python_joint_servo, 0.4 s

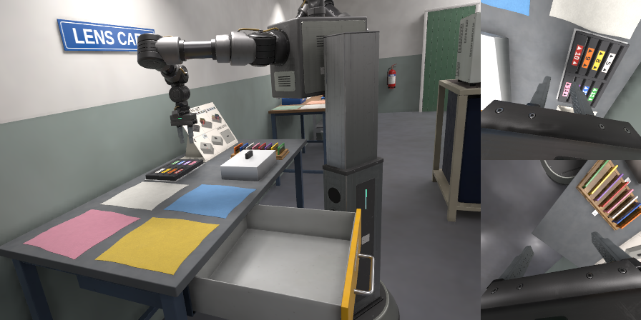R joints 133 10 -147 119 -32 18 -172, 462 -172 1125, 0 -1 -100, 1 100 -1, 110. L joints 104 63 -124 113 -68 -2 82, 427 447 1004, 0 0 -100, 82 57 0, 39. Torso joints 863. Base. Camera -895 945 1288, 83 -48 -28, -52 -85 -10
right.servo_j([2.319, 0.167, -2.560, 2.085, -0.557, 0.320, -3.006])
right.gripper.move(0.110)
left.servo_j([1.814, 1.104, -2.158, 1.964, -1.191, -0.040, 1.432])
left.gripper.move(0.039)
torso.move(0.863)
base.move(0.000, 0.000, 0.000)

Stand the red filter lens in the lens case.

right.servo_j([2.318, 0.168, -2.560, 2.084, -0.556, 0.319, -3.007])
left.servo_j([1.756, 0.889, -2.130, 2.093, -1.152, -0.099, 1.760])
